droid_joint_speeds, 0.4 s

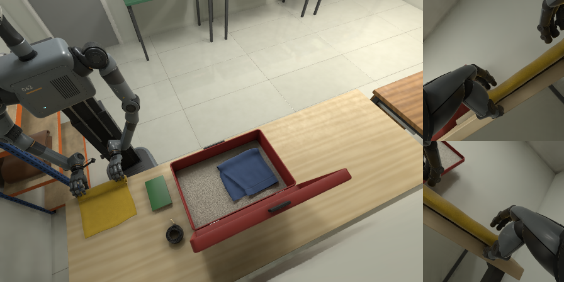R joints -19 28 -51 62 -117 -76 157, 318 -202 24, 81 -13 -56, 56 -10 83, 54, tips 17 13 124, 27 82 125, 6 85 124, -16 85 121. L joints 15 13 -105 49 -77 -88 146, 344 -9 19, 81 -13 -58, -57 10 -82, 53, tips 17 -15 124, 27 -82 125, 6 -85 124, -16 -85 121. Torso joints 849. Base. Camera 1069 229 1172, -46 26 -85, 54 84 -4

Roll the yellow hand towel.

[0.00, -0.01, 0.00, -0.01, 0.00, -0.01, -0.01, 0.45, 0.000, 0.012, 0.000, 0.000, -0.007, 0.000, 0.000, -0.003, 0.000, -0.001, -0.006, 0.000, 0.00, 0.00, 0.00, 0.00, 0.00, 0.00, 0.00, 0.44, -0.004, 0.033, 0.003, 0.001, -0.014, 0.001, 0.000, 0.000, 0.001, 0.001, 0.005, 0.000, 0.000, 0.000, 0.000, 0.000]
